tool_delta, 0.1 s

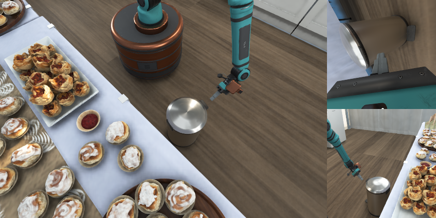R 289 893 512, -64 64 -42, 54 76 35, 0. Camera 1228, -3 90 44, 100 3 0

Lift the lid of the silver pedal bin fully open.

R494494523
